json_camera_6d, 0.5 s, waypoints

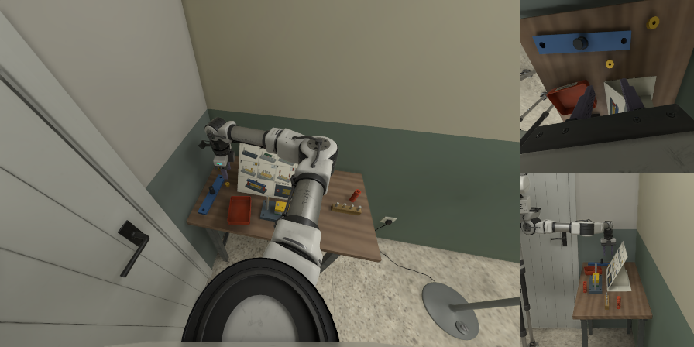R -149 -8 790, 1 66 75, 8 -75 66, 47. Base. Head 0 49. Camera 712, 0 -66 -75
{"arm": {"position": [-0.149, -0.008, 0.790], "rotation": [-0.997, -0.052, 0.062, 0.080, -0.750, 0.657], "gripper": 0.047}, "base": [0.000, 0.000, 0.000], "head": [0.002, 0.851]}

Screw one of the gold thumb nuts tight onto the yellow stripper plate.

{"arm": {"position": [-0.162, 0.033, 0.848], "rotation": [-0.997, -0.051, 0.050, 0.071, -0.751, 0.656], "gripper": 0.047}, "base": [0.000, 0.000, 0.000], "head": [0.002, 0.851]}
